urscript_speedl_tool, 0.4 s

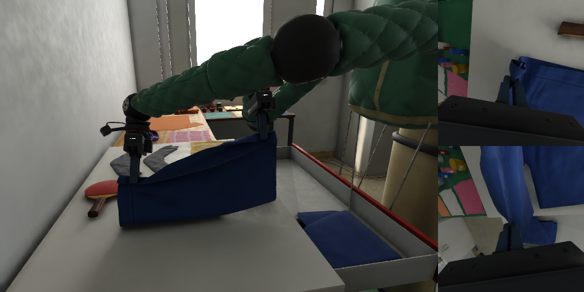R 128 221 757, 7 90 -44, -14 44 89, 4. L -245 320 677, -3 89 -46, -14 45 88, 8. Base. Camera 1285, -1 32 95, 100 2 0

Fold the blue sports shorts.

speedl(in_tool([-0.003, 0.102, 0.029, 0.17, 0.00, 0.00]), a=5) # right
rq_move(251) # right
speedl(in_tool([0.000, 0.065, 0.014, 0.17, 0.03, 0.03]), a=5) # left
rq_move(243) # left
set_base([0.000, 0.000, 0.000])
